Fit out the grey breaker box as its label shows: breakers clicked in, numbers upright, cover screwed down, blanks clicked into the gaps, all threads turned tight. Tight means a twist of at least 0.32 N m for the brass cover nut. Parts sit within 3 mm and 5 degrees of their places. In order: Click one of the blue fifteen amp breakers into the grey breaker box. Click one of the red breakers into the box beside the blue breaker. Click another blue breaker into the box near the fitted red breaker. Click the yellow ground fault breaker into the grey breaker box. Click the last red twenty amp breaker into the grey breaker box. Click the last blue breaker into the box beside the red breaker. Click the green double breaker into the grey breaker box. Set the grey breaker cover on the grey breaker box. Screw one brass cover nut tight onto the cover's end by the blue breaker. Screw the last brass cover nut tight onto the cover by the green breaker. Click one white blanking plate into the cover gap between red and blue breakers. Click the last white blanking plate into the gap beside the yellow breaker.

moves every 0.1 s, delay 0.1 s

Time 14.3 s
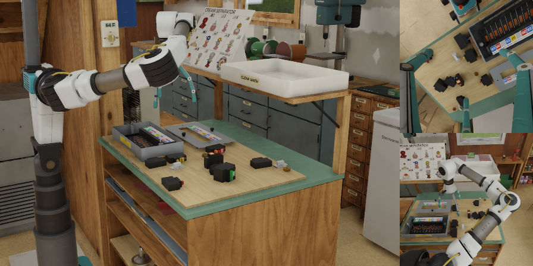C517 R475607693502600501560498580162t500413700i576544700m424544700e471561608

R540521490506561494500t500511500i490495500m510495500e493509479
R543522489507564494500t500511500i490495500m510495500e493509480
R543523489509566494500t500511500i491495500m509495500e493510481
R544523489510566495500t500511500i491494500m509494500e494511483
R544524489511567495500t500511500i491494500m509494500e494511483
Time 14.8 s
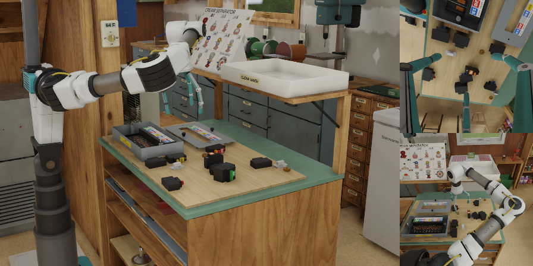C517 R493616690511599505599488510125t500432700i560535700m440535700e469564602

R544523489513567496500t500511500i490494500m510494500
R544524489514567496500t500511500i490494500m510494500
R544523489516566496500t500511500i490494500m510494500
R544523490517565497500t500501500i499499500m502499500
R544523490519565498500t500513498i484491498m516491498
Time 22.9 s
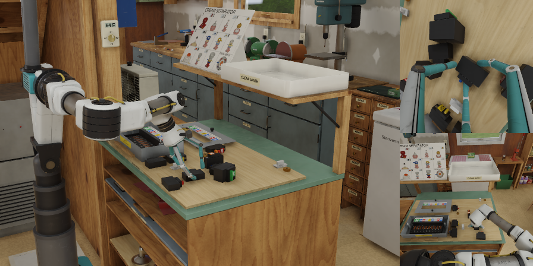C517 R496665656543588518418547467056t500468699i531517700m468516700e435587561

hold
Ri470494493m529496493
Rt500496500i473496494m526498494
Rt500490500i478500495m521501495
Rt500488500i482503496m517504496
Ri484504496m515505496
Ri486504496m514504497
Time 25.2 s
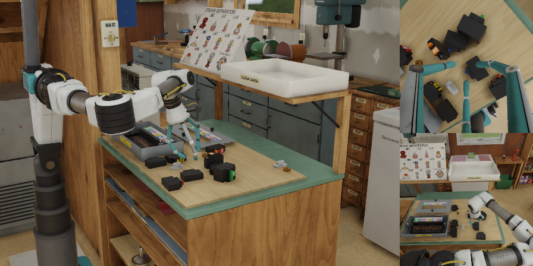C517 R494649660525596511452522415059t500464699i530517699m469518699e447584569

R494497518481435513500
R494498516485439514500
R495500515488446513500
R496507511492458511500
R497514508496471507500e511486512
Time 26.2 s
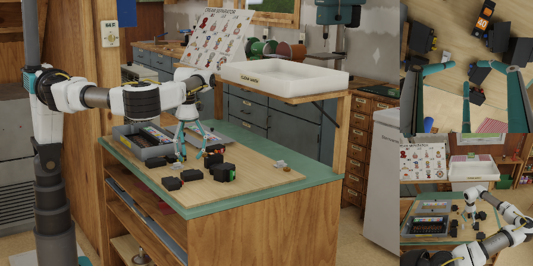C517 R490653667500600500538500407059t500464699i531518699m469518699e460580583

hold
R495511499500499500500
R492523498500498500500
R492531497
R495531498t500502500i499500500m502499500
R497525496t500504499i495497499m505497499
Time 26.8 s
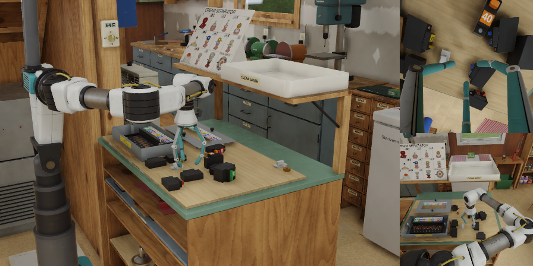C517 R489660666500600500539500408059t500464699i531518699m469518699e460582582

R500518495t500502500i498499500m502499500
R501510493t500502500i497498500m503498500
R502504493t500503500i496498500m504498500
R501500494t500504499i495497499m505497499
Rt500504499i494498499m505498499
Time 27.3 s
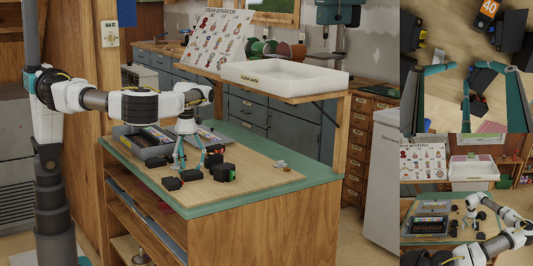C517 R489666663500600500539500408048t500469699i527513699m473514699e458584581

hold
R499499499t500501500
hold
R499498499
R499492500
R499485500
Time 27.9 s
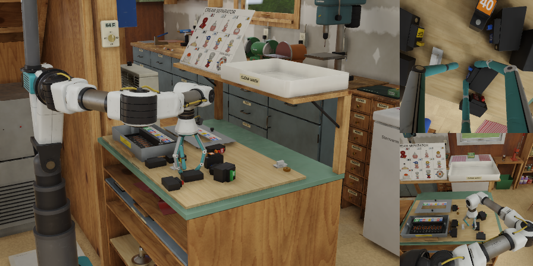C517 R490666662500600500539500408046t500472698i527513699m473514699e458584580

R499478501
R499475500501500500500
R501478495507500503500
R503484488513500505500
R506490482519500508500
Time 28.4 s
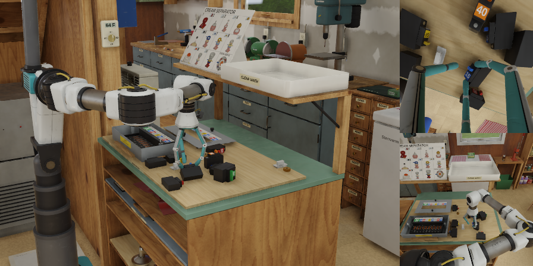C517 R490659662498600503539503408046t500472698i527513699m473514699e457583579

R507494478519500507500
R507496480509500503500
R507499482496500498500
R505502485485500494500
R505505487481500492500
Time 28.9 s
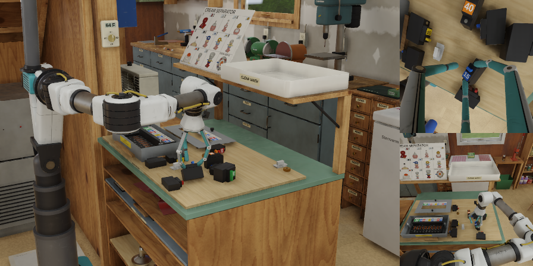C517 R493657655494599514539515409045t500472698i526511698m473511698e449585571

R503505490484500493500i496502500
hold
hold
hold
hold
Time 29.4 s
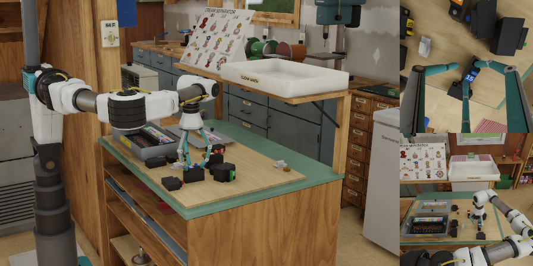C517 R494657652500600501539501408046t500472698i527513699m473513698e451584573

R499503501499500500500
hold
hold
hold
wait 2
R499502499
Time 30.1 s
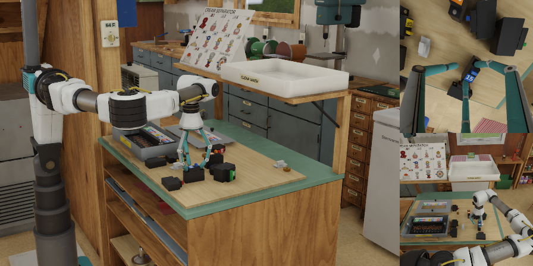C517 R494657652500600500539500408046t500472698i526513698m473513698e452584574

R500499499t500504500i491497499m510497499
R500491499t500507499i487495498m513495498
R499481499i487495497m514495497
R499469500t500504499i487496497
R498463501e500491499
R498470501
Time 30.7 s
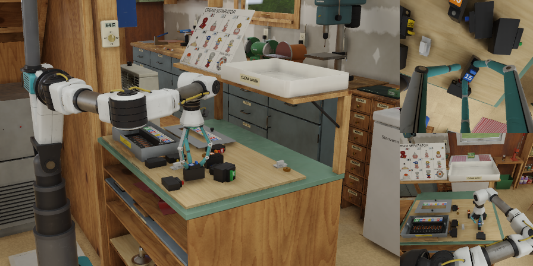C517 R495652651500600500539500408039t500479697i526510699m474510699e452583573

hold
R498492501
hold
hold
hold
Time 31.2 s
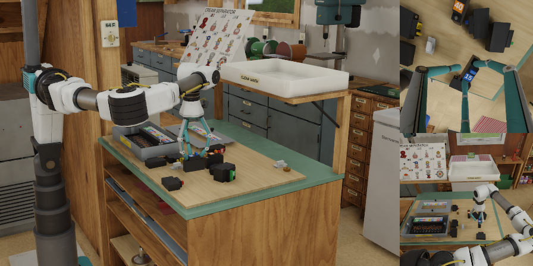C517 R495647651500600500539500408038t500480697i526510699m474510699e452581574

hold
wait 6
R497483503
R494468508
R486461523500499500500
R476464540
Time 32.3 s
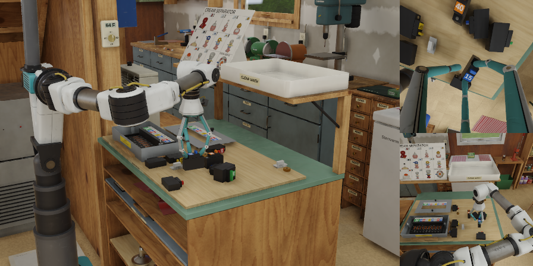C517 R494644652500600500539500408038t500480697i526510699m474510699e452581574

R465476558500498500500e526485531
R458485570500497500500e532484540
R454492576500497501500e534481546
R452495578500497501500
R451497578500497501500
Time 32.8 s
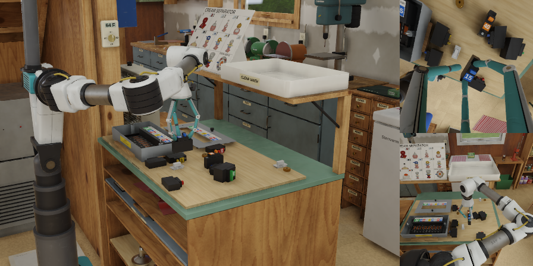C517 R481634674500600500542500409038t500480697i526510699m474510699e465573591

R451498578500497501500
R451498578501497501500e529485571
R452498578501497501500
R454497573501497500500
R458497567
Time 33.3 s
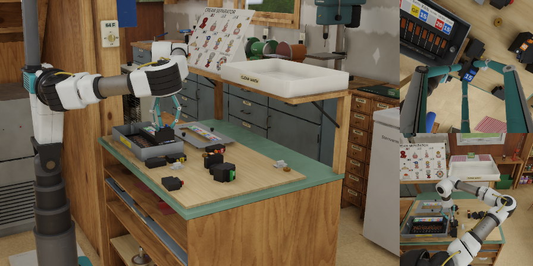C517 R464634701499600500545500411038t500480697i526510699m474510699e475568614

R465498555501498500500
R473498543
R482498527
R490498514
hold
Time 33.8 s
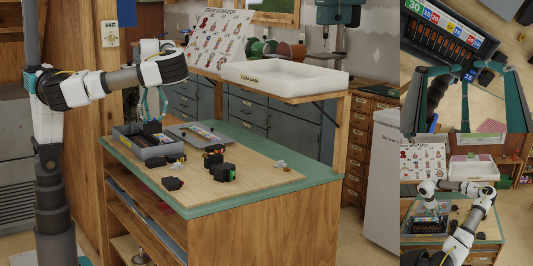C517 R451633722499600500548500412038t500480697i526510699m474510699e478565637

hold
hold
hold
hold
hold
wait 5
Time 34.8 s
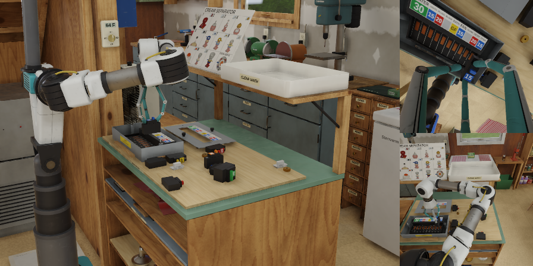C517 R450633723499600501548501412038t500480697i526510699m474510699e478565638

hold
R499508500
R500517500
R500528500e502512498
R500532501
R499533501
R498531501
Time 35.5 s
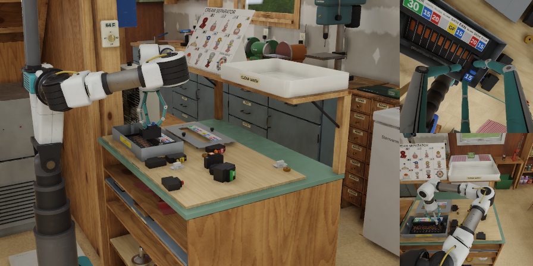C517 R450642723499600500548501412038t500480697i526510699m474510699e479569639

R498527500
R498522500
R498517500
R499513500
R499512500
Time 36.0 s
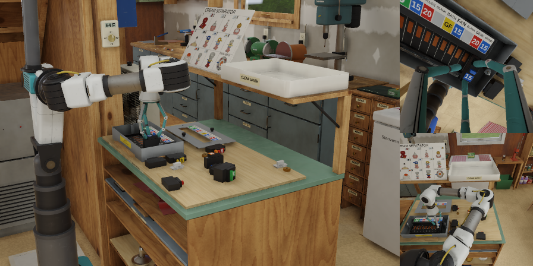C517 R450651723499600500548501412038t500480697i526510699m474510699e480573639

R498513500
R498512500
R498510501
R498512501
R499513501
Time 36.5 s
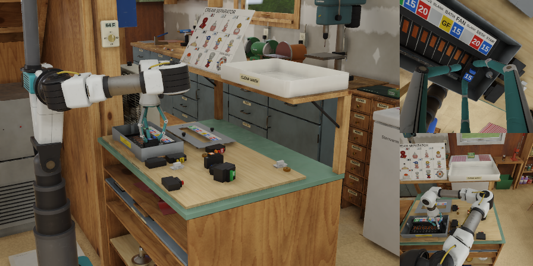C517 R450654723499600501548501412038t500480697i527509698m475510698e480575639

R499513501
hold
hold
Rm513497499
hold
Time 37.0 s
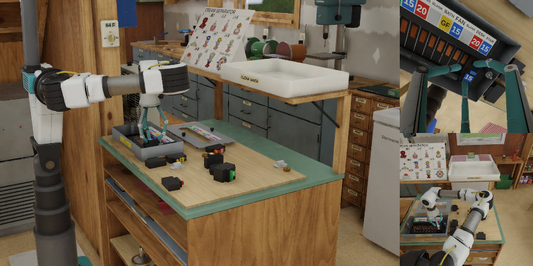C517 R451655723500600500548500412038t500480697i526510697m474510697e480575640

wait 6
R498503500t500499500i488498499m512498499
R498497500t500494501i493501501m507501501
R498495501t500488502i501506502m499505502
Rt500487502i504507502m496507502
R498496500i505507501m496506501
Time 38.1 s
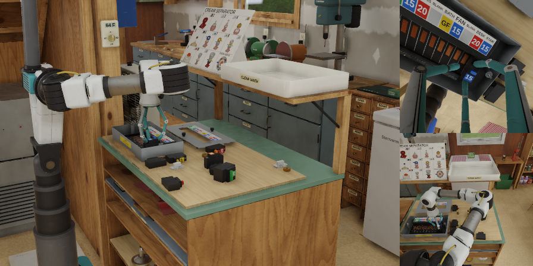C517 R450654723499600500548500412044t500473698i527511698m473512698e480575640

Ri504506501m497504501
Ri502502500m499501500
Ri500499500
hold
hold
R500484498500501500500t500499500i500501500m499500500
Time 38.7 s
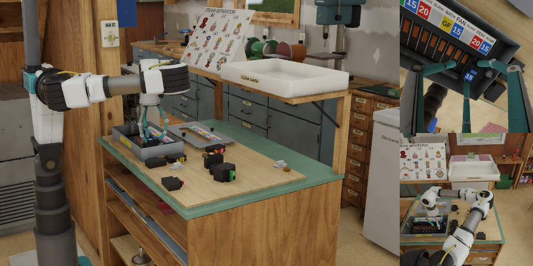C517 R450654723499600500548501412058t500465699i531518699m470518699e480574639

R502470493500504500500i500501500e497485487
R509461477500513500500e493482468
R515463459500524500500e490484448
R524474440499535500500e486494428
R530486427499542500500e479500415
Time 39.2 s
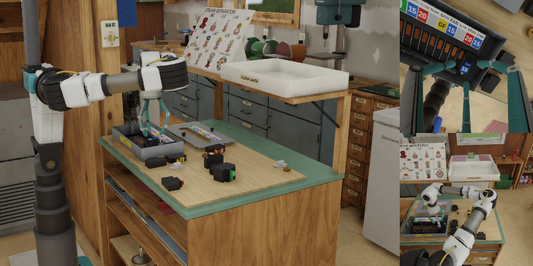C517 R453644718499600501539501408059t500464699i531518699m469518699e479570632

R533494420499546500500
R533498417499548500500
R533499417499548500500
R533500417499548500500
R534499417499548500500
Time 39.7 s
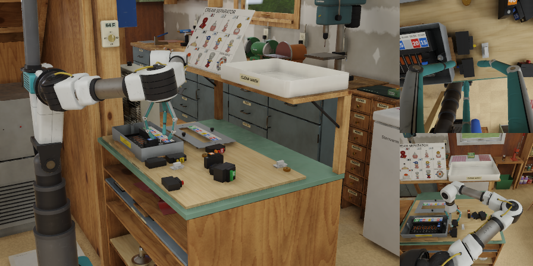C517 R468641685499600501475501403059t500464699i531518699m469518699e466573593

R534499417498549500500
R534499417498549500500
R533502419498547500500
R528513429499541499500
R522525442499533499500
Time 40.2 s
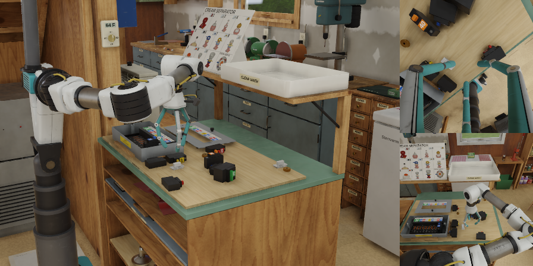C517 R482642654499600501422500438059t500464699i531518699m469518699e448581570

R514533462499522499500
R507534479
R503524492
R500514498499502500500
hold
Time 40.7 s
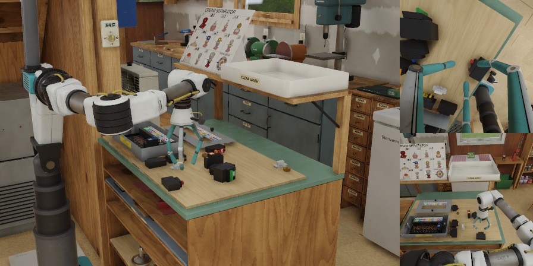C517 R487652642500600501409500458059t500464699i531518699m469518699e442584565

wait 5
R499498501
hold
hold
R501509500500500499500
R502520499
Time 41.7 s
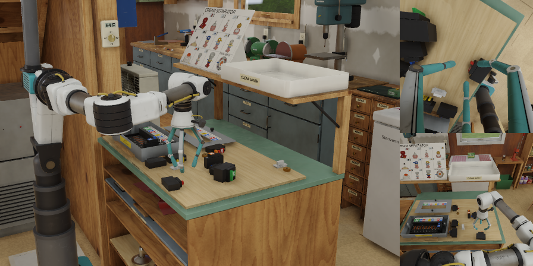C517 R487653642500600500409500459059t500464699i531518699m469518699e442585565

R501529499
R500530499t500502500i499499500m501499500
R496525499t500504499i495497499m505497499
R493517498t500501500i499499500m501499500
R491509497t500502500i497498500m503498500
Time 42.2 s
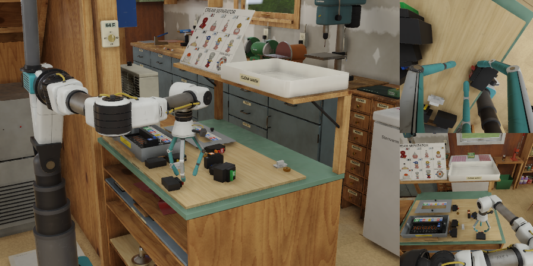C517 R488664641500600500409500459053t500467699i528517699m472516699e442586565

R491504497t500504500i496497500m504498500
R492501498t500504501i497498501m503498501
Rt500504501i501501501m499501501
Rt500504500i501502500m499502500
R497499500t500501499i497500499m503500499
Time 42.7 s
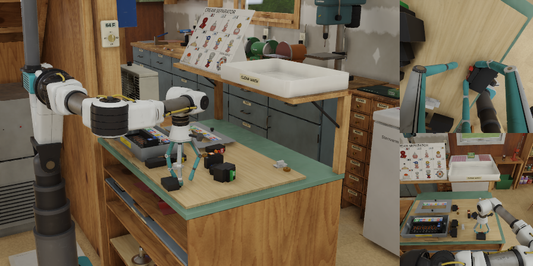C517 R486665640500600500409500459049t500472700i528515700m472515700e440586564

Rt500503499i493496499m508497499
R498497500
R498492500i494497499
R499485500
R499478501
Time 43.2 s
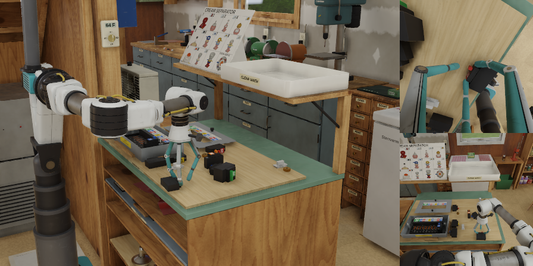C517 R485665640500600500409500459044t500475699i527513700m474513700e440586564

R498475500501500499500
R493478498503500493500
R487484495506500487500
R480489493508500481500
R477493492508500481500
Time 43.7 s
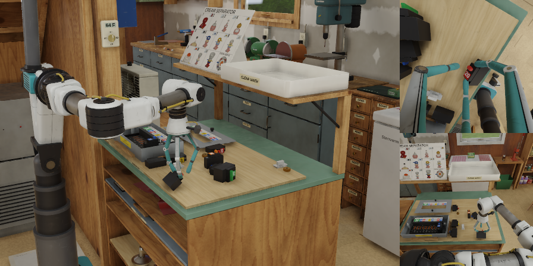C517 R484658639508600504409509459044t500475699i527513700m474513700e431587558

R478496493503500491500
R481499494498500504500
R484502495494500515500
R485504496492500520500m505500499
R488504496493500516500i493501499
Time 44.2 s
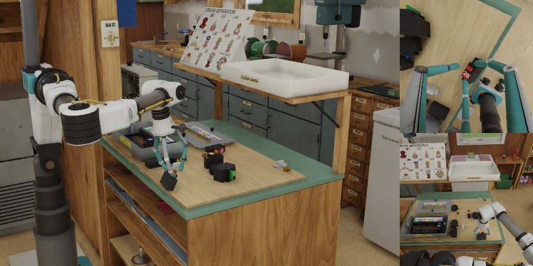C517 R478656636512599505410513459042t500475699i528510699m475511699e427587556

hold
hold
hold
hold
hold
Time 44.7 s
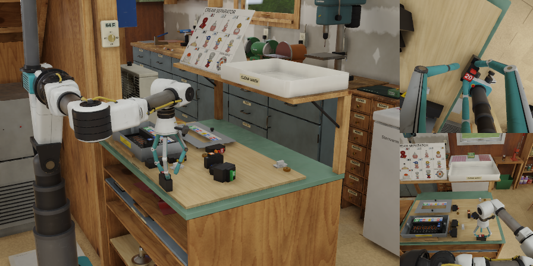C517 R474657635501600500409501459043t500475699i527513699m474512699e430587558

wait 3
R498500501
R497498501t500504499i488496498m510497498
R497490500t500507498i485494497m514494497
R498479501t500506498i484494496
R498468501m514496496
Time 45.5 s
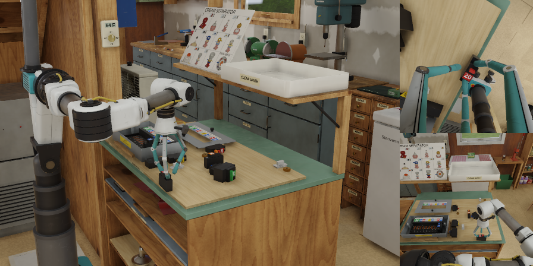C517 R474656635501600500409501459037t500481697i526510699m474510699e430587558

R498463501
R499471501
R499482501
hold
hold
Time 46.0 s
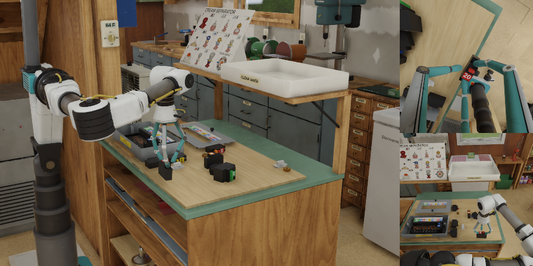C517 R474646635501600500409501459036t500482696i526510699m474509699e431586558

hold
R498498500
hold
hold
hold
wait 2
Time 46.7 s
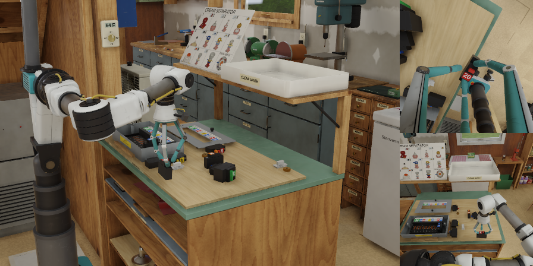C517 R474646635501600500409501459036t500482696i526510699m474509699e431586558

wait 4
R498483503500499500500
R497469509500496500500
R493461525501488500500
R488464543501479501500
R483475562501470501500
R480485574501463501500
